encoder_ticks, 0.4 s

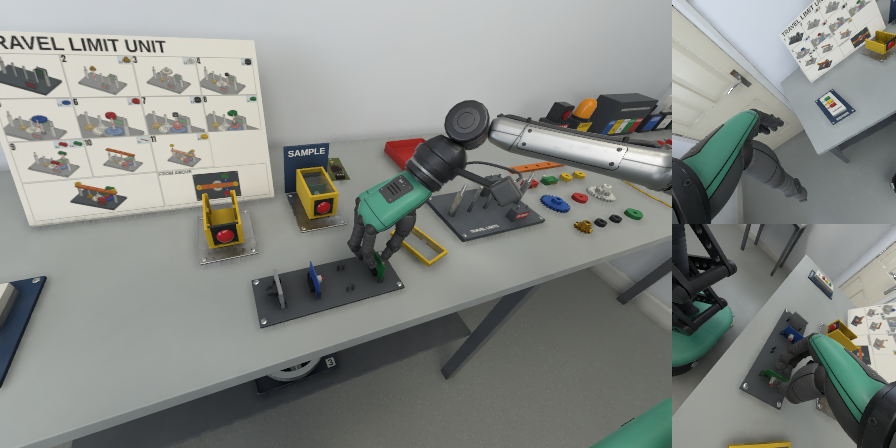R joints 125 75 -112 112 123 -67 -62, 450 -234 50, 0 -5 -100, 0 100 -5, 13, tips 15 33 125, 24 61 126, 6 61 126, -10 40 66, -21 39 59. L joints -57 69 131 119 108 -106 13, 287 443 316, 0 0 -100, -100 0 0, 96, tips 15 12 123, 21 -106 124, 4 -106 125, -13 -107 122, -28 -104 102. Torso joints 146. Base. Head -21 28. Camera 197 -33 389, 67 -32 -67, -35 -93 9
3465,2901,770,3322,3449,1288,1348,13,15,33,125,24,61,126,6,61,126,-10,40,66,-21,39,59,1399,2828,3536,3407,3276,837,2196,96,15,12,123,21,-106,124,4,-106,125,-13,-107,122,-28,-104,102,146,0,0,2048,1807,2372

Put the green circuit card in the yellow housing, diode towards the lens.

3456,2900,768,3322,3444,1297,1344,0,15,42,124,24,51,125,6,51,125,-10,41,66,-21,39,59,1399,2828,3536,3407,3276,837,2196,96,15,12,123,21,-106,124,4,-106,125,-13,-107,122,-28,-104,102,146,0,0,2048,1808,2372
